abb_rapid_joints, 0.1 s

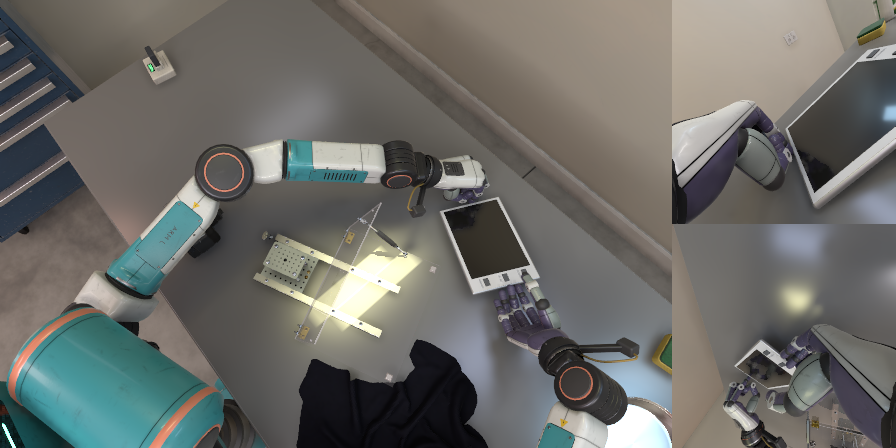R joints 104 56 -89 76 -53 60 -51, 692 -221 80, 45 89 -7, -4 -6 -100, 49, tips 15 15 122, 21 84 123, 4 74 123, -13 81 119, -28 82 106. L joints 111 15 -118 58 115 -17 7, 791 -30 8, 24 -30 -92, -80 47 -36, 0, tips 22 -44 80, 19 -42 116, 6 -36 87, -9 -31 78, -20 -32 71. Torso joints 245. Camera 362 -181 886, 18 32 -93, 76 -64 -8
T_ROB_R: MoveAbsJ [103.7,55.5,-89.2,76.2,-52.7,59.9,-51.2], vmax, fine, tool0;
T_ROB_R: g_MoveTo 48.7;
T_ROB_R: Set_thumb [14.5,15.3,122.2];
T_ROB_R: Set_index [20.9,83.7,122.8];
T_ROB_R: Set_middle [3.9,74.5,122.9];
T_ROB_R: Set_ring [-12.7,80.8,119.3];
T_ROB_R: Set_little [-27.9,82.3,106.3];
T_ROB_L: MoveAbsJ [111.4,14.7,-118.0,57.9,115.4,-16.8,6.5], vmax, fine, tool0;
T_ROB_L: g_MoveTo 0.0;
T_ROB_L: Set_thumb [21.6,-44.4,80.1];
T_ROB_L: Set_index [19.0,-42.4,116.1];
T_ROB_L: Set_middle [5.9,-36.3,86.9];
T_ROB_L: Set_ring [-8.9,-31.3,78.3];
T_ROB_L: Set_little [-19.6,-32.3,70.9];
Set_torso [245.4];

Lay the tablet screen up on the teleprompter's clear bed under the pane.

T_ROB_R: MoveAbsJ [102.1,55.7,-87.7,76.6,-50.7,57.9,-53.2], vmax, fine, tool0;
T_ROB_R: g_MoveTo 49.1;
T_ROB_R: Set_thumb [14.6,15.3,122.2];
T_ROB_R: Set_index [20.5,79.1,123.0];
T_ROB_R: Set_middle [3.9,79.7,122.9];
T_ROB_R: Set_ring [-12.7,81.3,119.3];
T_ROB_R: Set_little [-27.9,82.3,106.5];
T_ROB_L: MoveAbsJ [111.1,14.2,-118.3,57.9,115.4,-16.7,6.9], vmax, fine, tool0;
T_ROB_L: Set_thumb [21.3,-44.8,79.9];
T_ROB_L: Set_index [19.3,-40.2,115.1];
T_ROB_L: Set_middle [6.6,-36.6,87.1];
T_ROB_L: Set_ring [-9.0,-31.1,77.9];
T_ROB_L: Set_little [-19.4,-32.3,71.7];
